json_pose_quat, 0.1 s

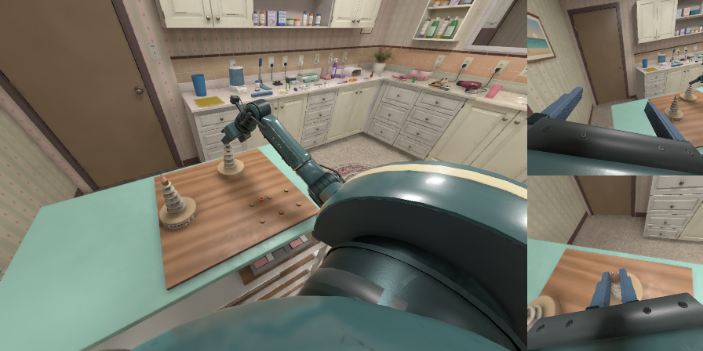R 631 -371 1034, 73 13 -67, 18 -98 0, 17. L 338 367 1315, 93 -35 -7, -35 -86 -38, 110. Base. Head -43 40. Camera 92 -58 1361, 56 -52 -64, -68 -73 0
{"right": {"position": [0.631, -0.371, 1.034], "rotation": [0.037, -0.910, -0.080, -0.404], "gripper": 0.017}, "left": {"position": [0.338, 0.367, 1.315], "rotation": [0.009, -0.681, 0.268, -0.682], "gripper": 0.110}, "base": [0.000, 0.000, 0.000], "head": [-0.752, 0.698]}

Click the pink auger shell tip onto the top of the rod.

{"right": {"position": [0.631, -0.371, 1.035], "rotation": [0.034, -0.909, -0.082, -0.406], "gripper": 0.034}}
